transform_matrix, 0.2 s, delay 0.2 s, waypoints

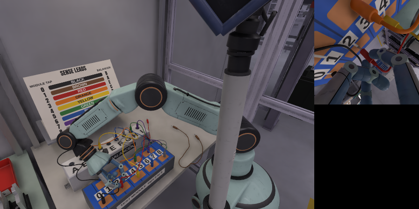R 208 403 126, -70 -31 -65, -59 -27 76, 20, tips 0 28 101, 13 6 146, -10 5 144. Base. Camera -166 573 742, 61 -58 -54, -68 -73 3
matrix: 0.408 -0.592 -0.695 0.208 -0.913 -0.265 -0.310 0.403 -0.001 0.761 -0.648 0.126; gripper: 0.020; thumb: 0.000 0.028 0.101; index: 0.013 0.006 0.146; middle: -0.010 0.005 0.144
base: 0.000 0.000 0.000

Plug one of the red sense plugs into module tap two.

matrix: 0.408 -0.592 -0.695 0.208 -0.913 -0.265 -0.310 0.403 -0.001 0.761 -0.649 0.116; gripper: 0.006; index: 0.004 0.005 0.142; middle: -0.002 0.005 0.141
base: -0.001 0.000 0.000
